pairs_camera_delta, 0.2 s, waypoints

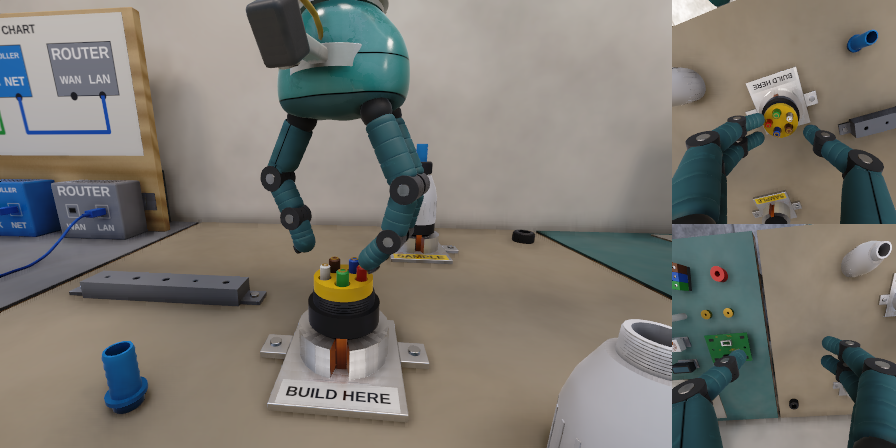R 322 -91 194, 1 97 24, -99 -2 13, 83, tips 0 -51 145, 12 49 147, -12 50 147. L 2 11 222, -1 97 24, -90 -11 43, 43, tips 0 30 146, 12 -29 147, -12 -29 147. Base. Head 6 14. Camera 1015, 0 -97 -25

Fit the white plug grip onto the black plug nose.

R: position x=-39 y=+18 z=-20 rotation rx=+0.0 ry=-15.5 rz=-3.9 thumb thumb_x=+0 thumb_y=+0 thumb_z=+0 index index_x=+0 index_y=+0 index_z=+0 middle middle_x=+0 middle_y=+0 middle_z=+0 | L: position x=-28 y=-36 z=-2 rotation rx=+0.1 ry=-0.4 rz=+0.0 grip=-8 thumb thumb_x=+0 thumb_y=-4 thumb_z=-1 index index_x=+0 index_y=+3 index_z=-1 middle middle_x=+0 middle_y=+3 middle_z=-1 | base forward=+0 left=+0 turn_left=+0.0 | head pan=+0.7 tilt=+0.1
